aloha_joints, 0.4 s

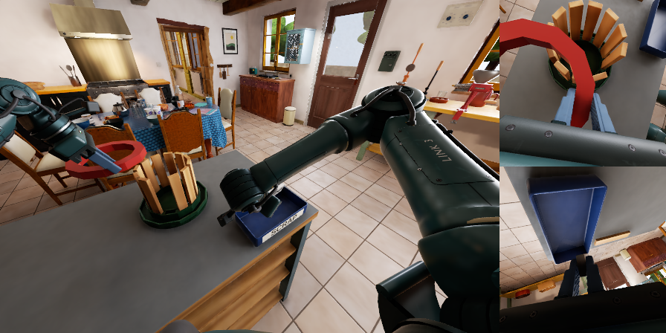R joints 108 32 -114 127 -116 102 -23, 429 -194 142, 50 -48 -72, 83 51 23, 12. L joints 80 31 -49 67 -98 99 -36, 604 189 234, 16 -40 -90, -92 -38 0, 26. Torso joints 404. Base. Camera 113 -31 491, 78 -29 -56, -35 -94 0
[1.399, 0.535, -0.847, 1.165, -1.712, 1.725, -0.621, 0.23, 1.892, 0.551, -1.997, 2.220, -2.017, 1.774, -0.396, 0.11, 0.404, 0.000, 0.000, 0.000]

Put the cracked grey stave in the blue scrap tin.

[1.399, 0.539, -0.846, 1.176, -1.715, 1.721, -0.619, 0.00, 1.878, 0.578, -2.022, 2.220, -2.053, 1.754, -0.407, 0.07, 0.404, 0.000, 0.000, 0.000]
